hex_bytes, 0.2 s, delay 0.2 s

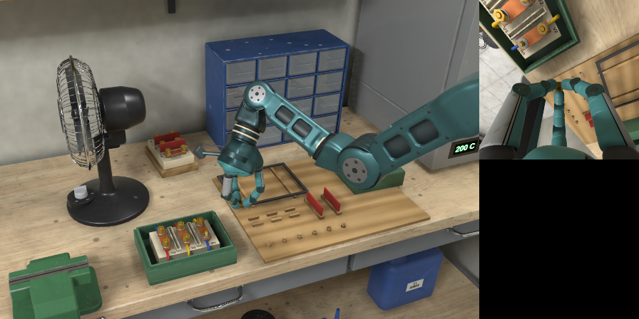R 14 719 979, 1 100 1, 62 -1 79, 10, tips 0 -13 152, 11 6 152, -12 7 152. Base. Camera 833, 1 53 85, 100 -2 0

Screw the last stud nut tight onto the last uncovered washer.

8996CC83280380C69EFFF800800800800800800800800800800800800
